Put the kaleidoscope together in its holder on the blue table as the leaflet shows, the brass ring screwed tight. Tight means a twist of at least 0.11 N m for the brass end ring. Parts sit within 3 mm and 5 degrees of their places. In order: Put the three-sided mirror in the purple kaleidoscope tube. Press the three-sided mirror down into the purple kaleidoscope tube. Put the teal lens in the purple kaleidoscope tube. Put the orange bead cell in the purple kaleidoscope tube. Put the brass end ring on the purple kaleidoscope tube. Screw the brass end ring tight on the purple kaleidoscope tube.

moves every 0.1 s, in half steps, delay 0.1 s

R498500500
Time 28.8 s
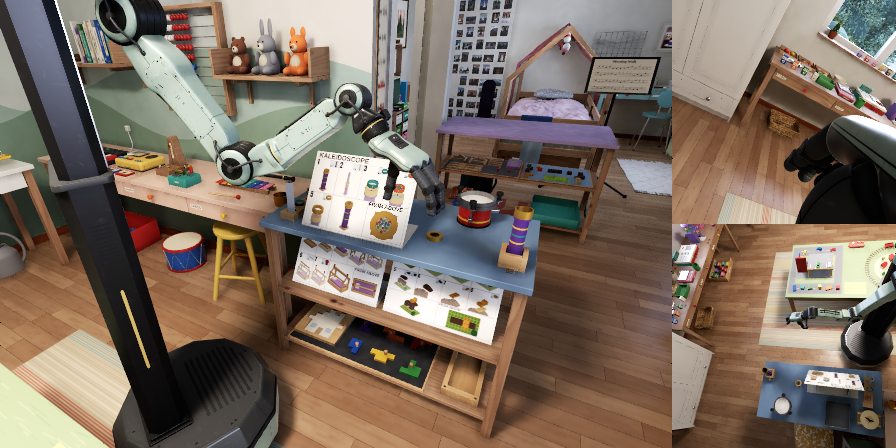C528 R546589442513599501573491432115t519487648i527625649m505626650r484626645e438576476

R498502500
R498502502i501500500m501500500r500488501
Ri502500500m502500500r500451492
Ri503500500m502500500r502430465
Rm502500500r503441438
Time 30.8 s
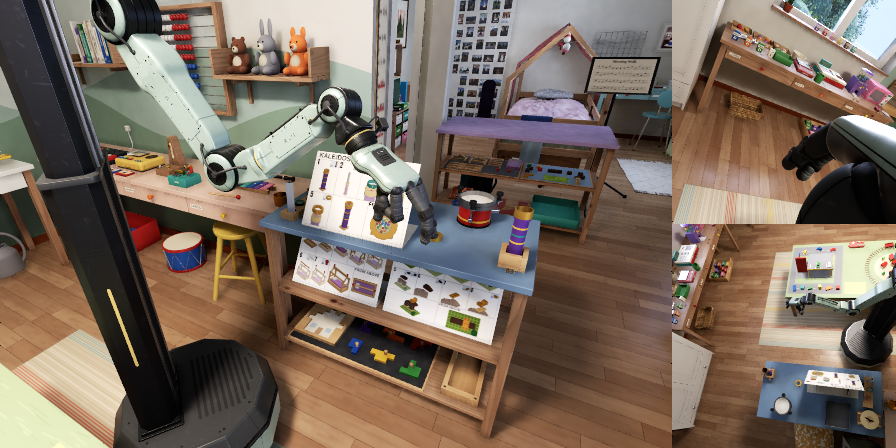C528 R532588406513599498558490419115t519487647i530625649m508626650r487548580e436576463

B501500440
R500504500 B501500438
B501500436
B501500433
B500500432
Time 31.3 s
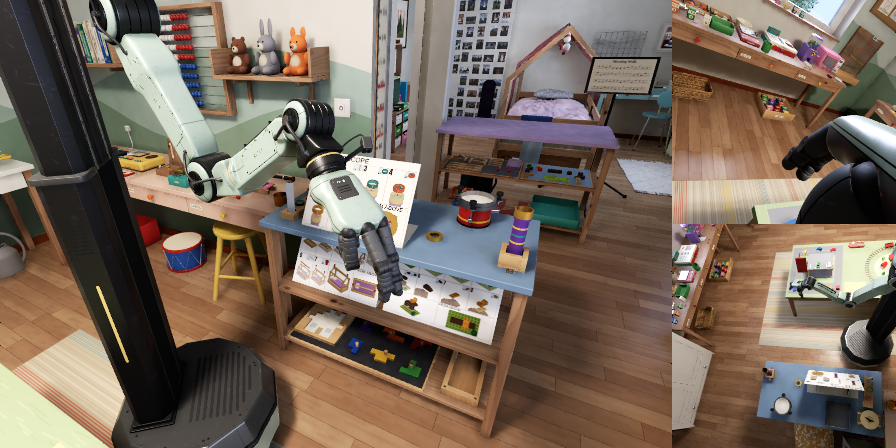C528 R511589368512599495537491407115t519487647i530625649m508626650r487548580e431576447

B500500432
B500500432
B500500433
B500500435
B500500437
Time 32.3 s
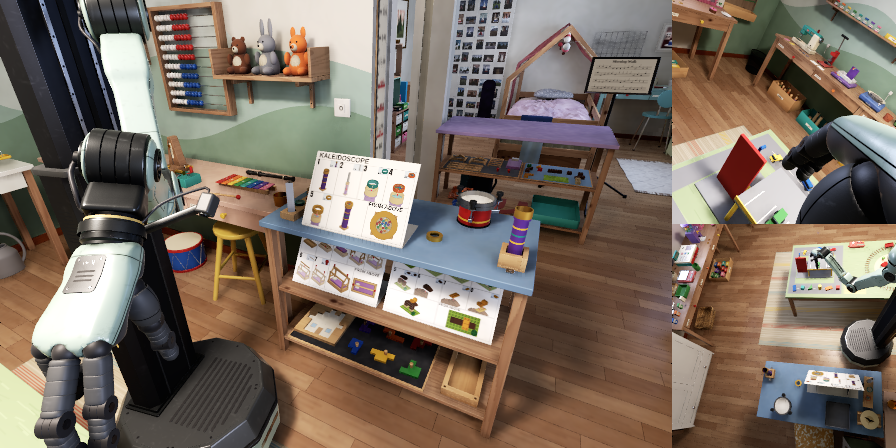C528 R443589313508599490490491401115t519487647i530625649m508626650r487548580e409576420

B500500461
R500502500 B500500467
R500502500 B500500474
R500502498 B500500481
B500500487
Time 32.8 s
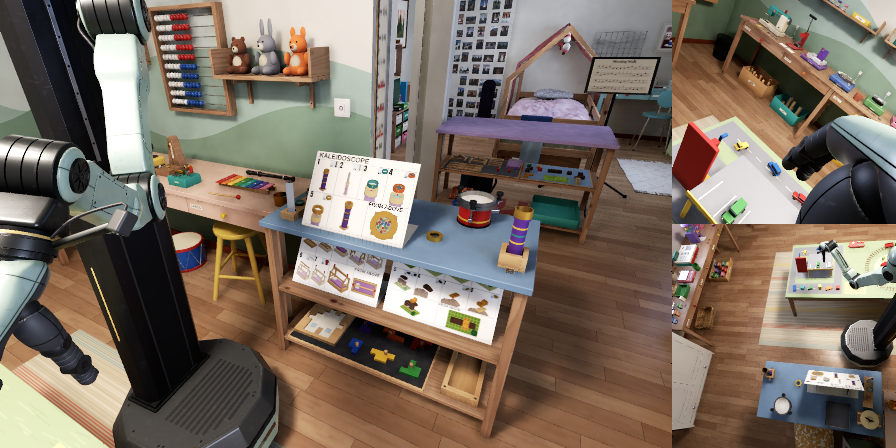C528 R422588306507599489477490403115t519487647i530625649m508626650r487548580e400575414

R495508485 B500500493
B502500500
B508500509
B518500520
B528501530
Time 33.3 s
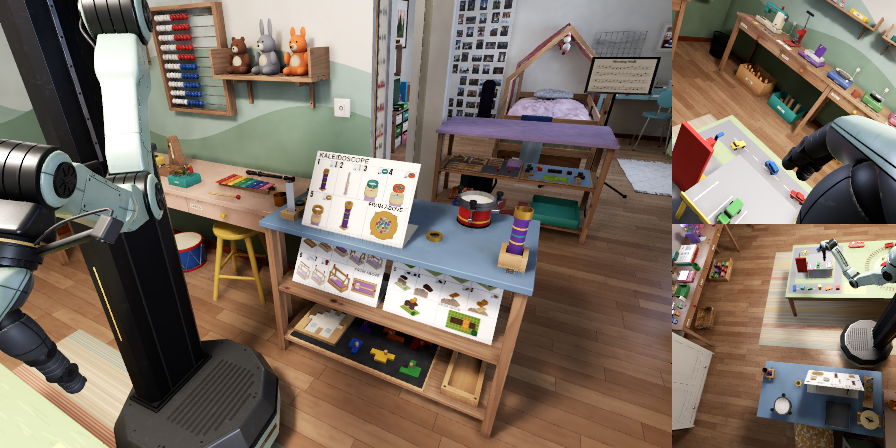C528 R426588304508599489478491403115t519487647i530625649m508626650r487548580e403575411

R511506496 B536501540
B543502548
B549503554
R505494515 B554503557
R509496516 B557503558
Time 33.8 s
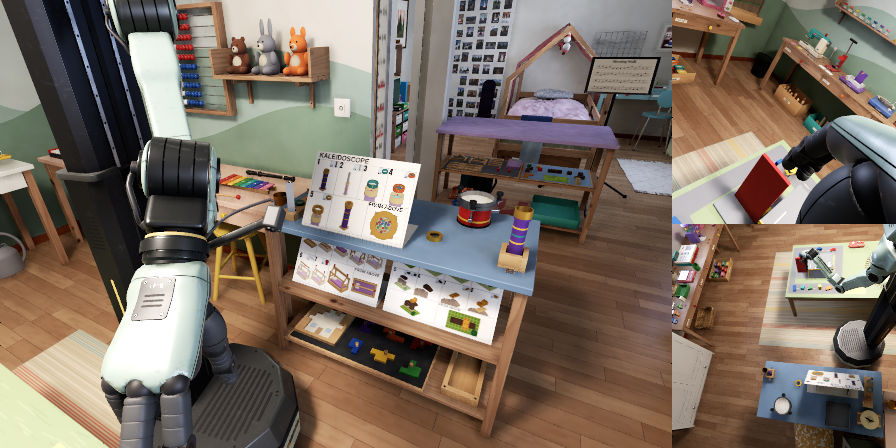C528 R481589309510599491496491400115t519487647i530625649m508626650r487548580e438576413

B560503561
B560503562
B558503561
B554503558
B550503553
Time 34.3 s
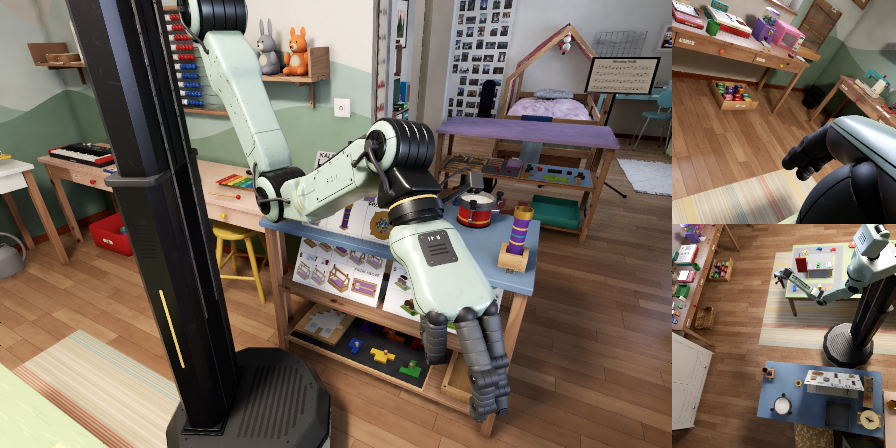C528 R543589328510599493517491402115t519487647i530625649m508626650r487548580e474575419

B544502546
B537502537
R498502500 B528501529
R493498496 B519501519
B510501510
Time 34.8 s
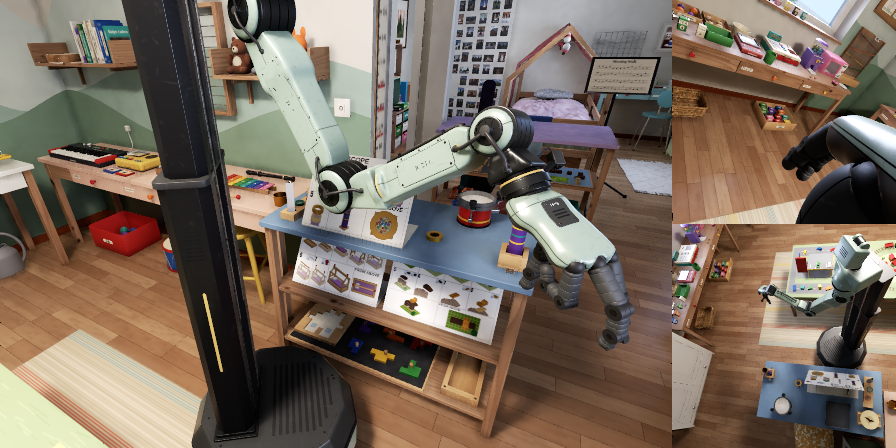C528 R585590349511599494532491406115t519487647i530625649m508626650r487548580e503576430

R475490493
hold
hold
R505504503
hold
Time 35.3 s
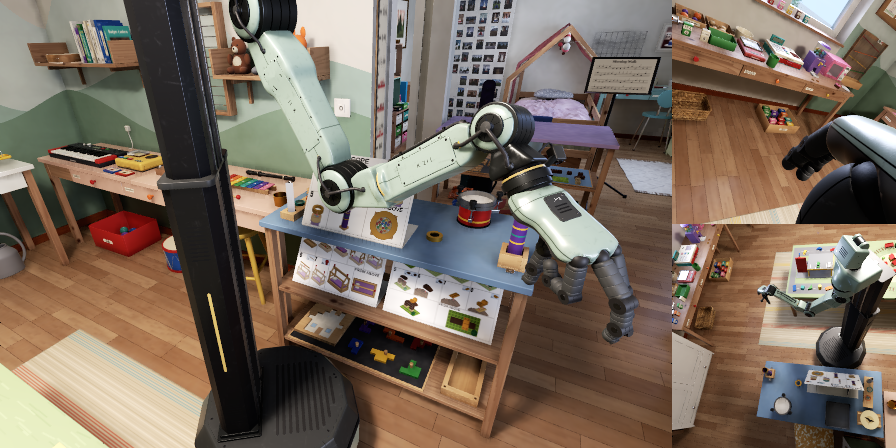C528 R584589350512599494533491406115t519487647i530625649m508626650r487548580e505576431

hold
hold
hold
hold
B500500500
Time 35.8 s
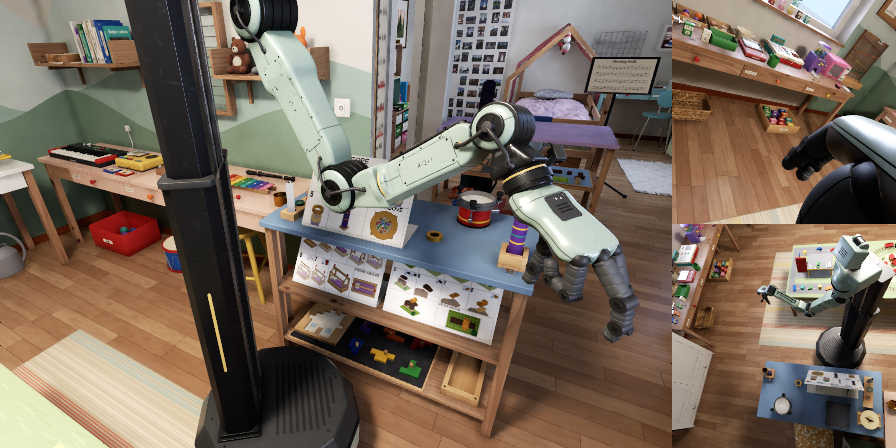C528 R584589350512599494533491406115t519487647i530625649m508626650r487548580e506576431

R498506500
R496516501e508514500
R496532501e508532500
R498548500e506540501
R500552498e505538503
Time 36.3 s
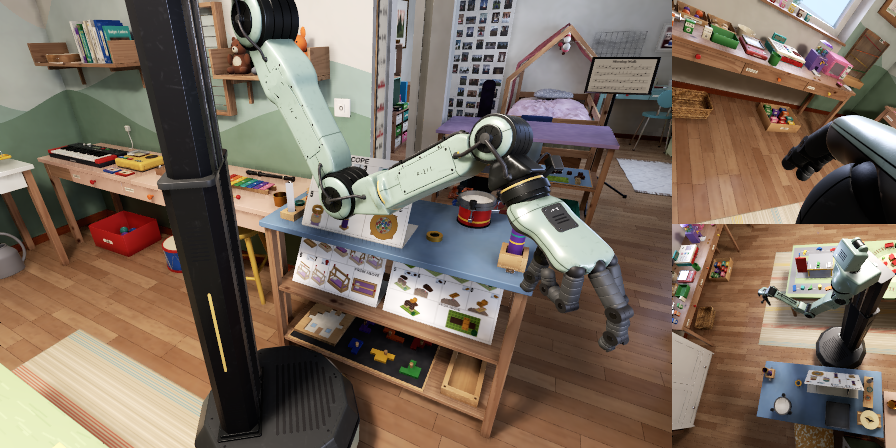C528 R585596350512599494533491406115t519487647i530625649m508626650r487548580e505582431

R498550500e505538503
R496542501e506538501
R496538501e508536500
R498538500e508536500
R498538500e508536500
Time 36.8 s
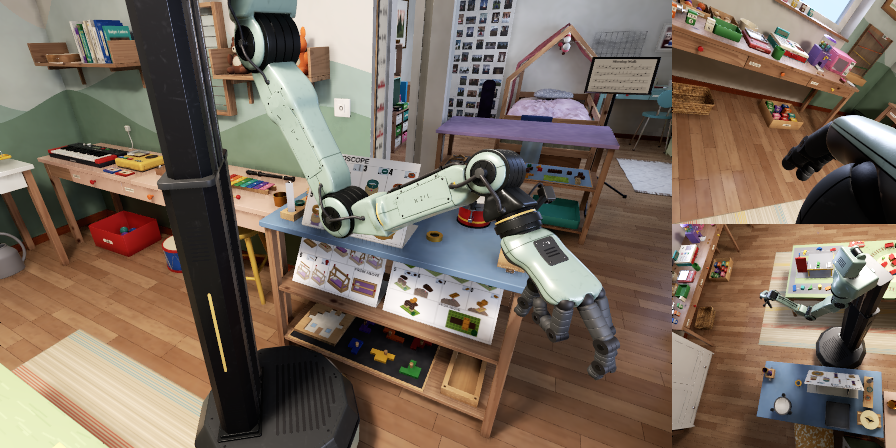C528 R585607350512599494533491406115t519487647i530625649m508626650r487548580e505591431

R498530500e511534498
R498516500e511520496
hold
hold
R496502501
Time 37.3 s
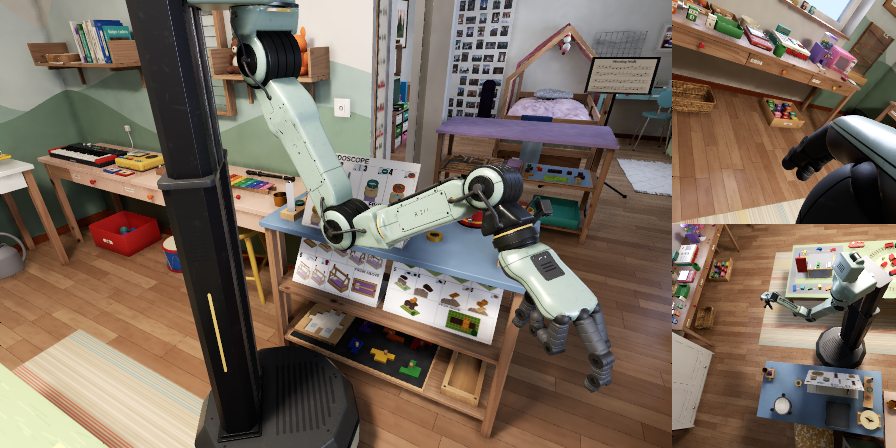C528 R585612350512599494533491406115t519487647i530625649m508626650r487548580e506599431

hold
Rt500501500i500497501m500499500
R493502513503496497500t500504501i500493501m500496500
R487502532504490493500t500507501i500490501m500492500
R481502551507482487500t500509501i500489500m500490500
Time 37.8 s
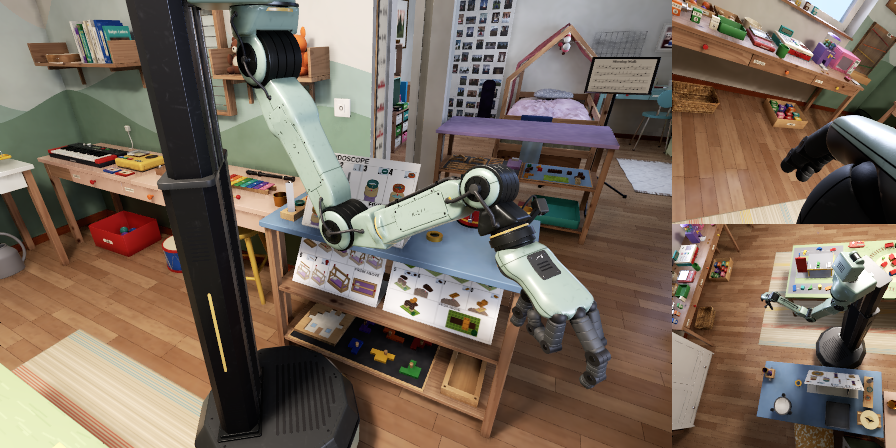C528 R584612354514599496536491407110t520491648i530617650m508622650r487548580e503601433

R475502568512476484500t500511500i500490499m500489500
R471502578514472483500t500511500i500490500m500489500
R470504583514470481500t500511500i500490500m500489500
R469504587516470483500t500511500i500490500m500489500
R470504590517468485500t500511500i500489500m500489500
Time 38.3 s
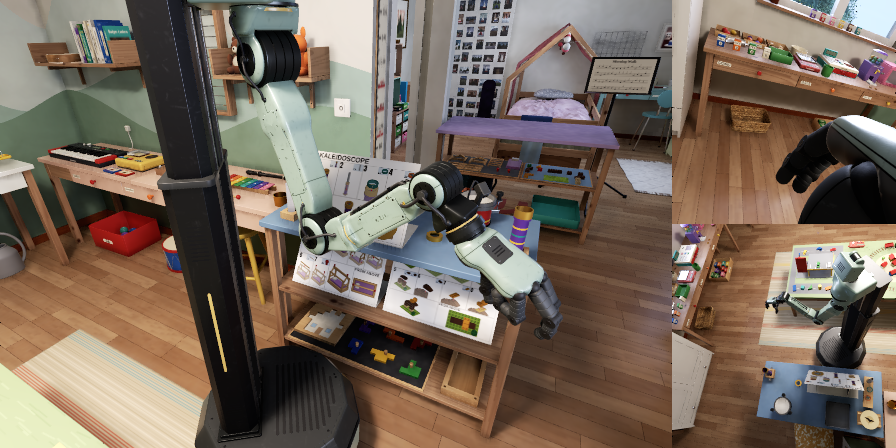C528 R578612373528595510555493417079t520506649i530602650m508606650r487548580e492608440

R470504592517468487500t500510500i500489500m500489500
R470504594517466487500t500510500i500489500m500489500
R469504596519466490500t500510500i500495500m500490500
R469504598518466492500t500508500i500496500m500495500
R470504600516466493500t500502500m500497500
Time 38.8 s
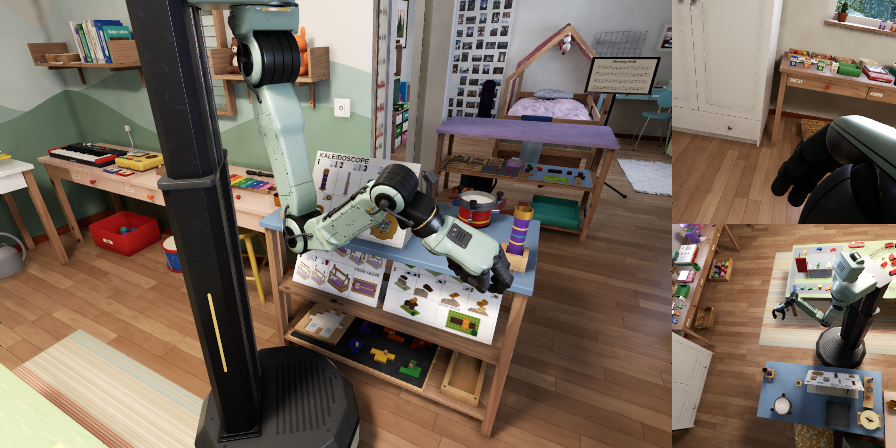C528 R571612400532589533577496436047t520522649i530588650m508589650r487548580e480613450

R470504600516466493500t500499500i500499500
R470506600515466495500t500504499i500497499m500496499r500500499
R472506602513464497500t500502500i501500500m500499500r499500500
R474504603511464498500r499500500
R474504603511466498500r500500501
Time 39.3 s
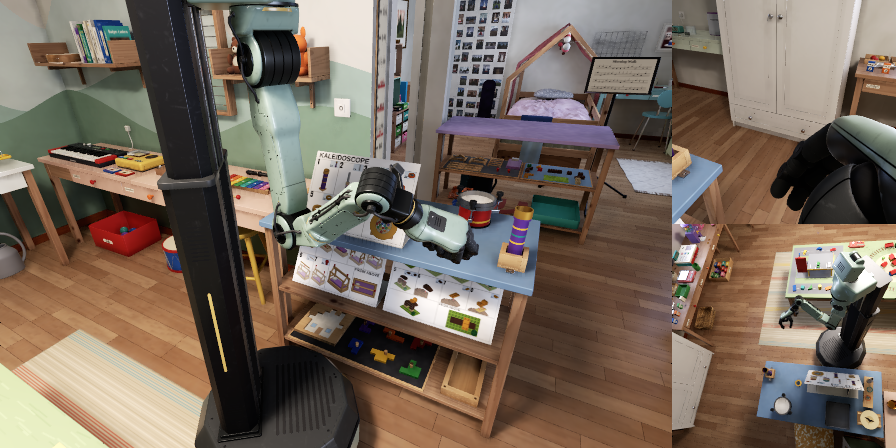C528 R562613432520583553594498467041t520526649i531586650m508586650r486548580e471616461

R474504603511466498500i500501500m500501500r501500500
R473504605508466500500
R474504603508466500500
R473506605506466501500
R473504605504466501500
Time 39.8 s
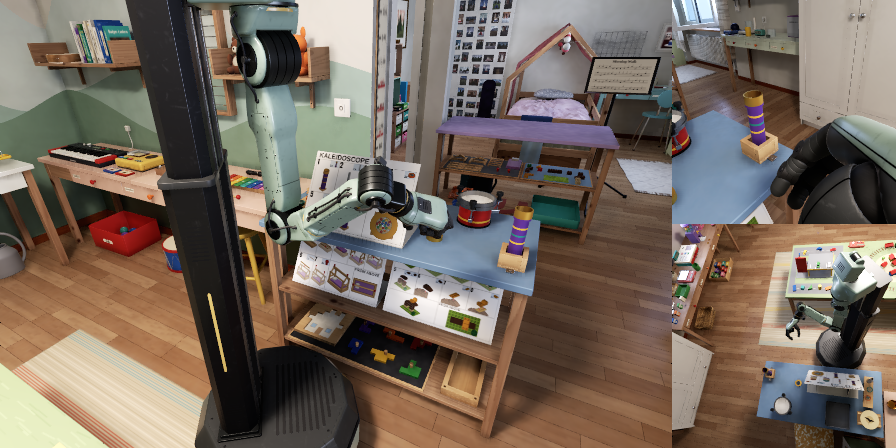C528 R555614461503579561600499497043t520525649i531587650m508587650r487548580e464616469

R471502604504464501500
R469502604504464499500
R467502603504464499500
R464502603504464501500
R460500602502466500500
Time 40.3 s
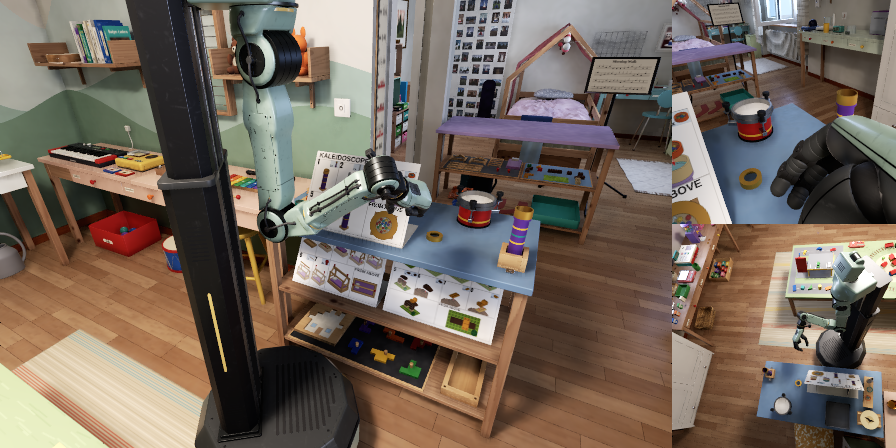C528 R547614486484578561596499527043t520525649i531587650m508587650r487548580e460616471

R456500599502464498500
R450498598502464498500
R445498594502464500500
R439496591502464500500
R434494588502462500500
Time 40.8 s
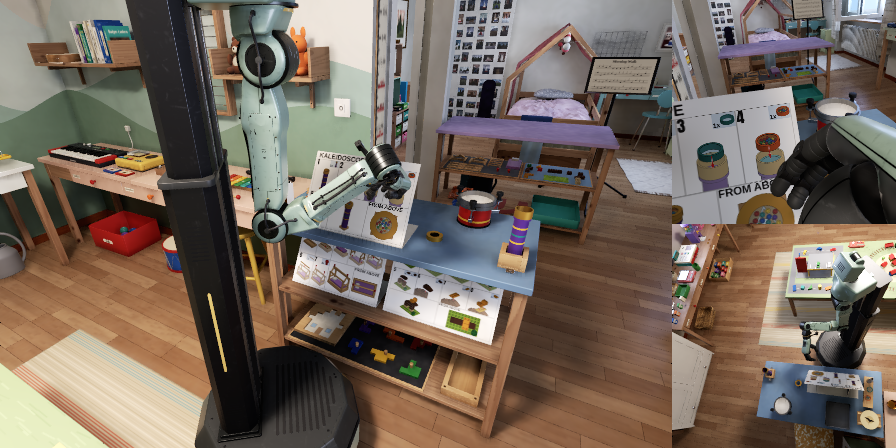C528 R533613513465578552582499558043t520525649i531587650m508587650r487548580e456616471

R430494585502464500500
R429496581502464500500
R428496577500466498500
R429494575499468496500
R428496570499470496500
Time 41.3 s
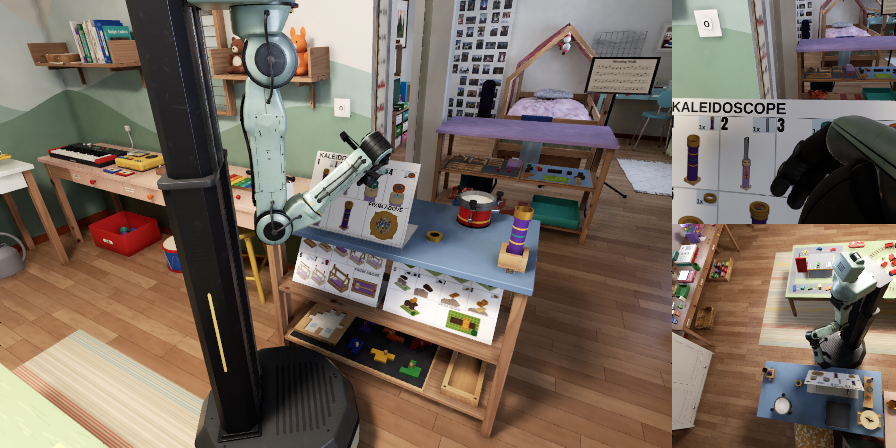C528 R513612534450579536558499582043t520525649i531587650m508587650r487548580e456616468

R428498566499472494500
R431498563498476491500
R433498563498476491500
R435502564497478487500
R437504562497480485500
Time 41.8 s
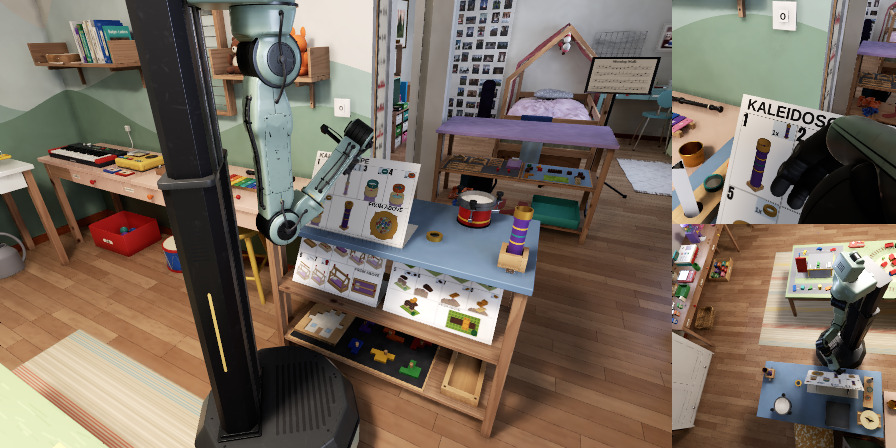C528 R493611553450585518533499594043t520525649i531587650m508587650r487548580e461616468

R440504561498482483500
R444506560498484481500
R444508560496484479500
R444512562497486477500
R446514562498486473500
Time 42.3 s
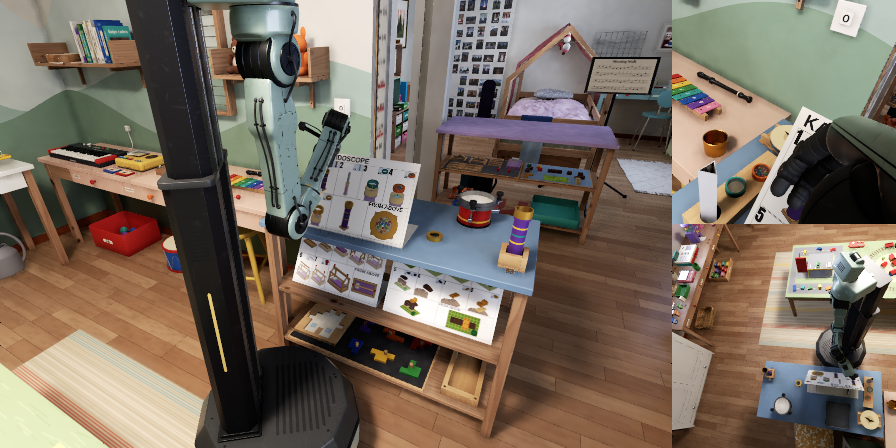C528 R479613569465594507517499598043t520525649i531587650m508587650r487548580e466616474

R446516562498488471500
R443520563500488469500
R444524562500488469500
R449526555500492471500
R455528546501494476500
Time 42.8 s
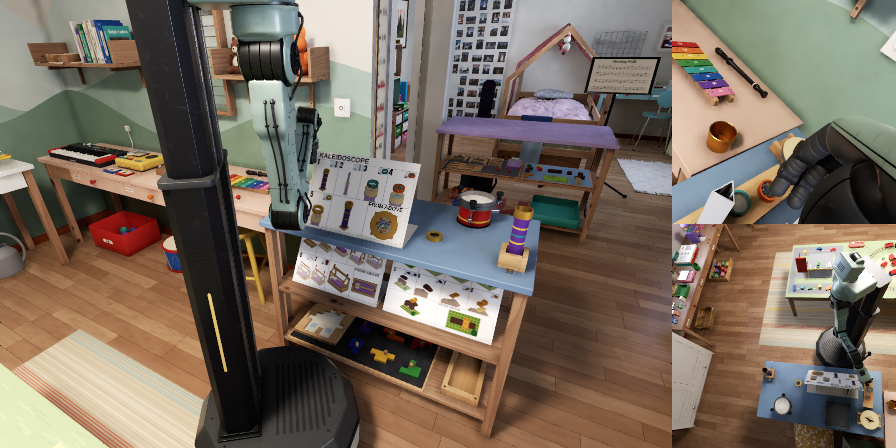C528 R467618583489599503506498600043t520525649i531587650m508587650r487548580e465615483

R467528530501496484500
R478524516502498492500
R488514508
R495506503502500498500
hold
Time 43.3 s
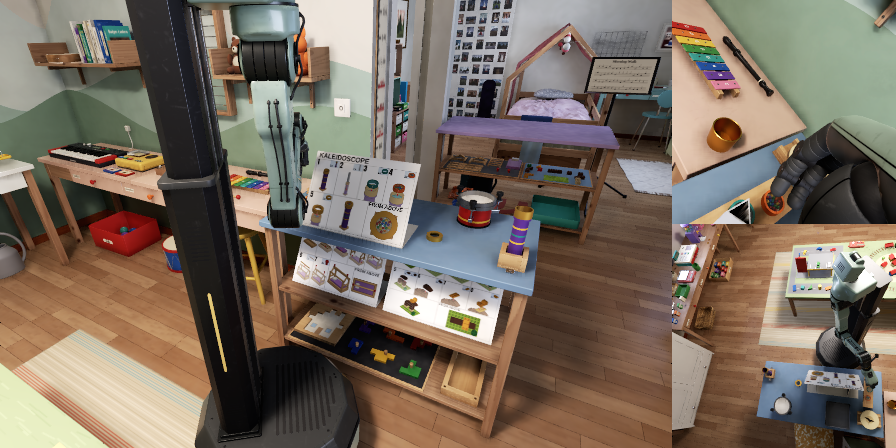C528 R461624589500600503504497600043t520525649i531587650m508587650r487548580e463615485

hold
hold
hold
R496502499
R494504499
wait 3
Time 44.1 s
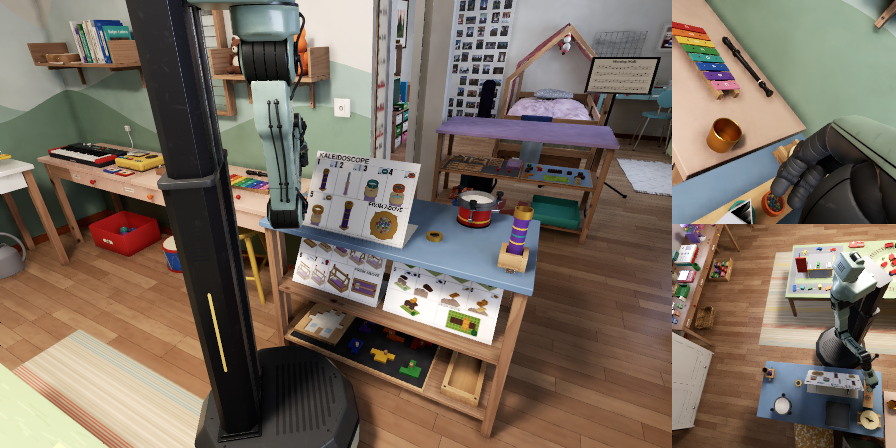C528 R461624589500600504504496600043t520525649i531587650m508587650r487548580e463615485

R484504501t500504500i500496500m500497500
R469510501t500505500i500495500m500495500
R467516501t500505500i500495500
R473518500t500505500i500495500m500495500
R484522501t500504500i500495500m500495500
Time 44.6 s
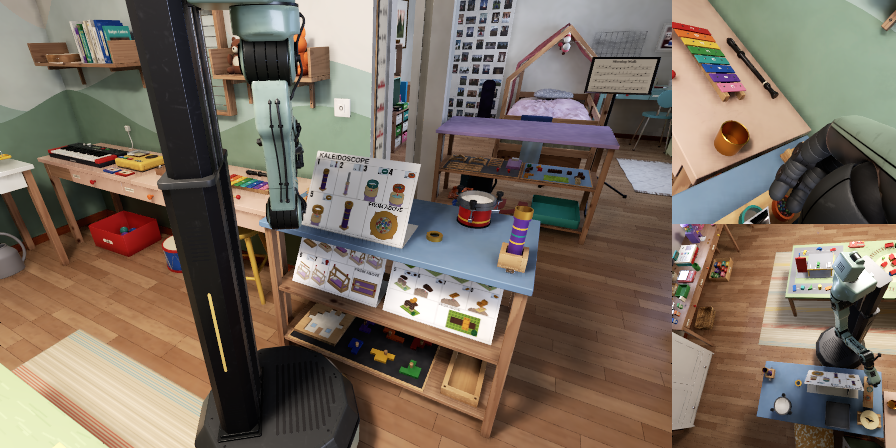C528 R455627589500600504504496600031t520531649i531581650m508582650r487548580e462615484

R492528500t500504500i500495500m500495500
R496526499t499504500i500495500m500495500
R496518499t499504500i500495500m500495500
R498510500t500504500i500495500m500495500
Rt500505500i500494500m500495500
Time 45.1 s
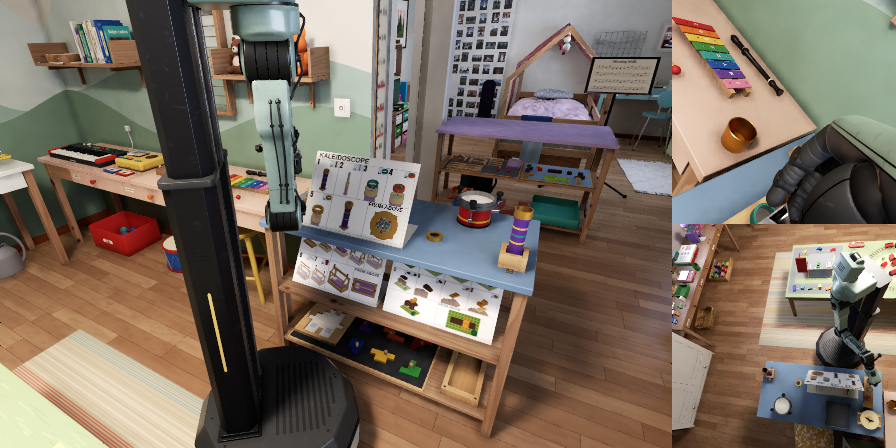C528 R454632590500600504504496600018t519537649i531574650m508574650r487548580e462616481

Rt500505500i500494500m500495500
R498502500t500505500i500494500m500495500
R498504500498500500500t500501500i499498500m500499500
Rt501508497i499496498m500498498r500500499
Rt501515495i498494497m500495497r500500496
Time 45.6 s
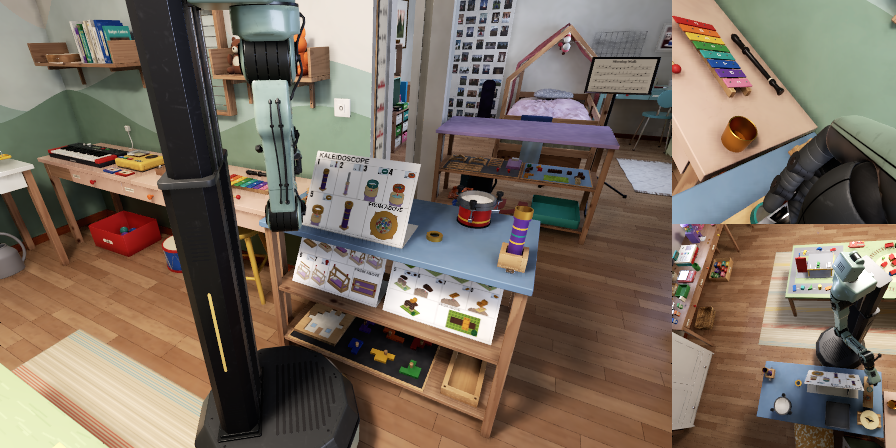C528 R454632590500600503504497600011t519540649i531569651m508570650r487548580e462616481

R498504500t502519493i498491496m500492496
Rr500500496
R496504499t502517495r500500497
Rt502516495i498491497r500500497
Rr500500497
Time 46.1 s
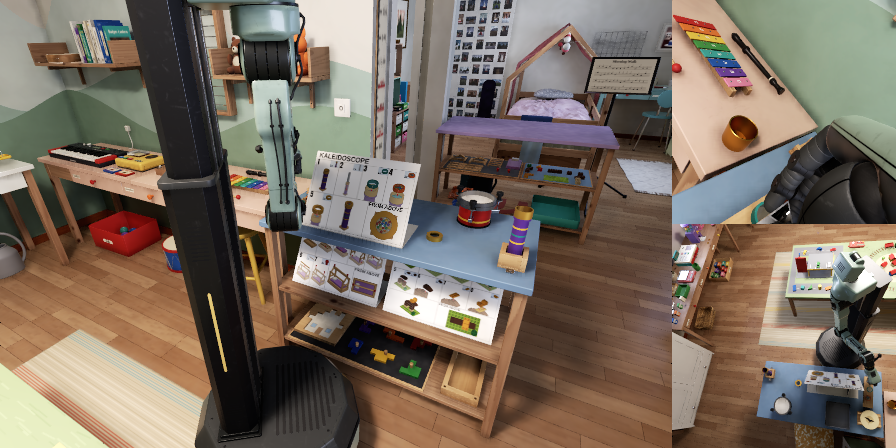C528 R454632590500600503504497600008t519542648i531568650m508569649r487549574e462616481

Rm499492497r500501497
Rr500501497
R498500500
R498488500r499501497
R498474500
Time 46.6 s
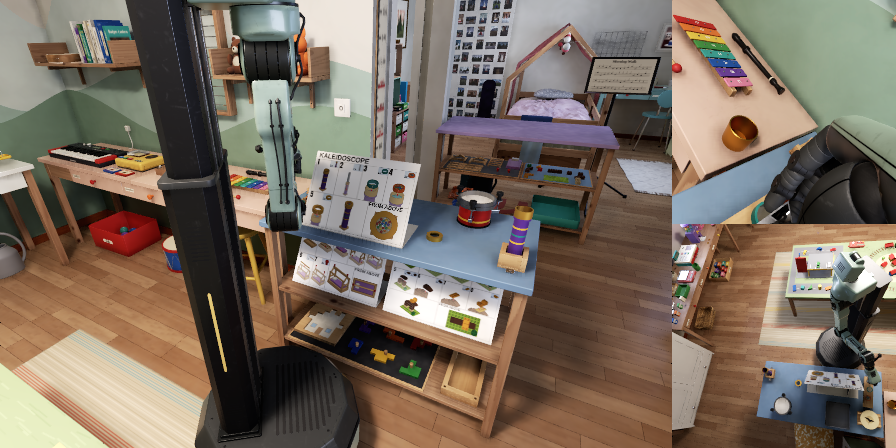C528 R454631589500600503504497600007t519542648i531568650m508569649r487550569e462616482

R498464500
R498458500500498500500r500502499
R498454498500496500500
R498458491500492500500
R497470487500488500500
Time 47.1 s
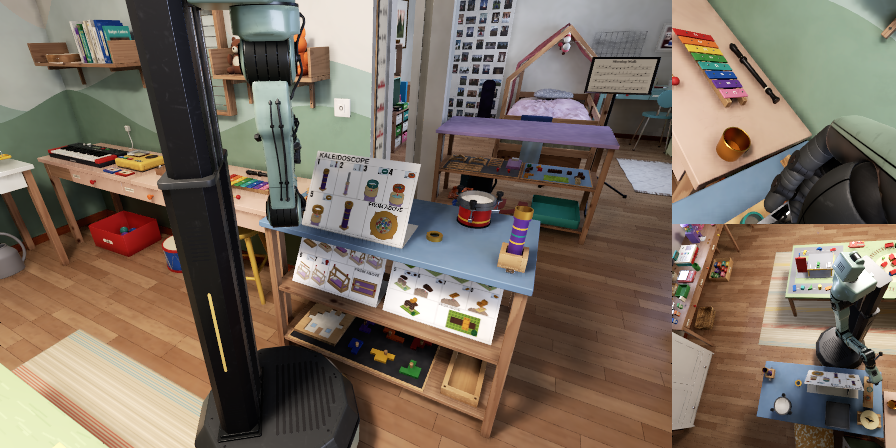C528 R454621589500600503501497600007t519542648i531568650m508569649r486552567e462615487

R497482485500484500500
R498492481500480500500
R499496477500480500500
R502498472498476500500
R505500466498470500500
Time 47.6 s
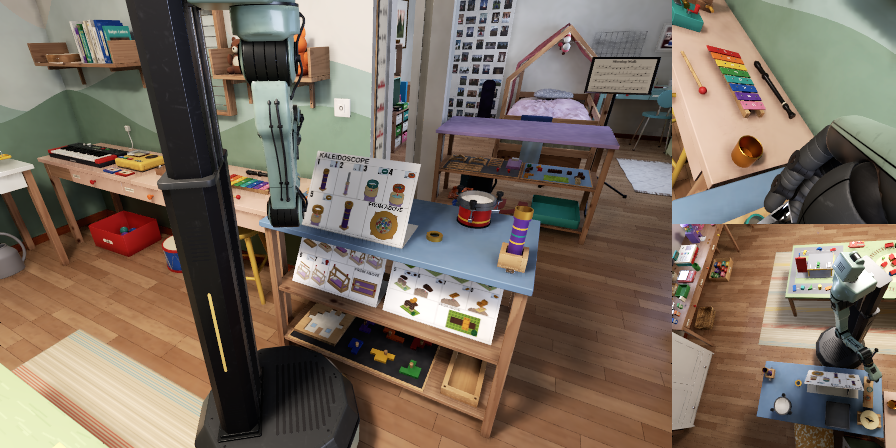C528 R455616583500600503481496598007t519542648i531568650m508569649r486552567e463615486

R509504457500466500500
R515510448500466500500
R528514436500466500500
R544520428498468500500
R559522425498480502500
